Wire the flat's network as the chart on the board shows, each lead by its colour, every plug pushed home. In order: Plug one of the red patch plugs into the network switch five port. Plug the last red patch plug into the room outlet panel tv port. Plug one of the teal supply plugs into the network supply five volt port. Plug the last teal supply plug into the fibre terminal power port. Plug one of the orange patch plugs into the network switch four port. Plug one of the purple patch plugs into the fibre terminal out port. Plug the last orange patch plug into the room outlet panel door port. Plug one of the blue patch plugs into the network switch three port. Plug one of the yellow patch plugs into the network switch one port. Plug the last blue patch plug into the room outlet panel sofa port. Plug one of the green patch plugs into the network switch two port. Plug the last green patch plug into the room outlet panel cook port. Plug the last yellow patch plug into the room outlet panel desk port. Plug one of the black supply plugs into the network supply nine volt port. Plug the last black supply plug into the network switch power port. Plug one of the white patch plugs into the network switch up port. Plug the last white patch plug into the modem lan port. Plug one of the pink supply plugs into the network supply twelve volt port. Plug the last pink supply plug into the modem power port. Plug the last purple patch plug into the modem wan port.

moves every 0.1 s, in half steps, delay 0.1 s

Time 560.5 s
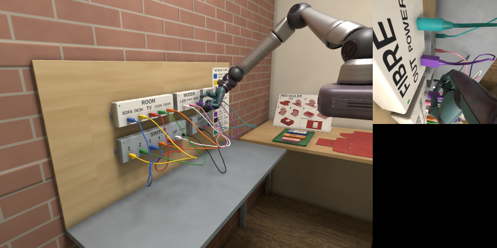C513 R513537510406508467511599495001t517535607i518557610m506545563r490543556l478542550e621447500

R491496509
R491496509
hold
hold
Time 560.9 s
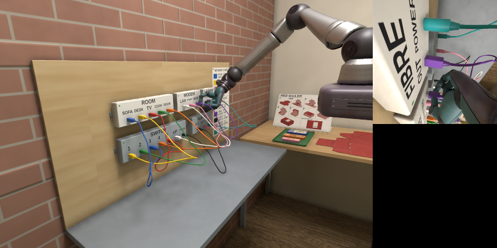C513 R512538511407508465511599495001t516535607i518558610m506545563r490543556l478542550e620447500

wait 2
R499496502t505527481i507472477l500500501
R500498500t504519488i505480484m500500503r500499502l501499502
R501498498t502505496i501497494m500498507r500499504l501498505
Rt501493500i499508498m500499507r500498505l501497506
R504498495503502504500t501491501i499510498l500498506
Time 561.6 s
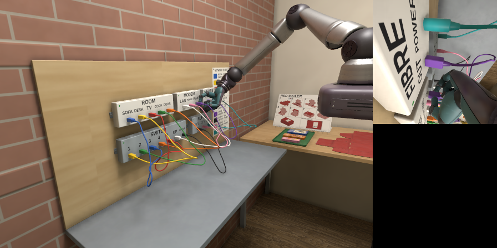C513 R512537511406508466510599495001t517535606i518559608m506543567r490542559l479540554e620447500

R508498493504502506500t501490502i499510500m500500502r500500502
R515500487504504511500t500496500i499504500m500500505r500500502
R521500484506504512500t500500499i500500501m500500504r500500502l501500501
R525502481506504514500i500498500r500500502
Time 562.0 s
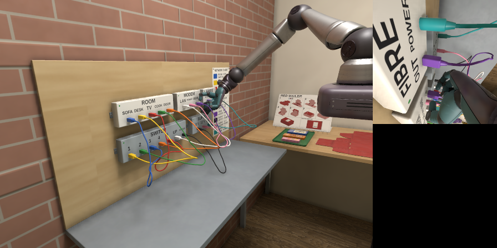C513 R514537510406505468506600497015t517526606i517568608m506543574r490541563l478539559e624449501

R525500481507504512500t500501500i500499500r500500502
R519500485
R511498490502502505500
Rr500499501
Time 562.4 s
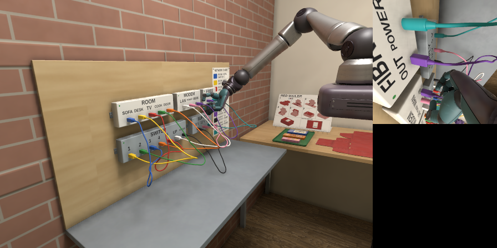C513 R517537508405501469501600500014t517527606i517567608m506543574r490541565l479539559e631451503

hold
hold
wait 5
R501496498t500505500i501495500
hold
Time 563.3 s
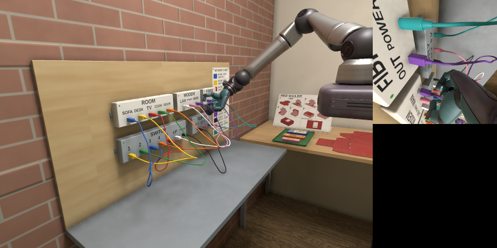C513 R517538508405500469500600500013t517527606i517567608m506543574r490540566l479539559e631451503

Ri500495500
Ri500495500
R499498497t500501500i500495500
Rt500502500i501495500
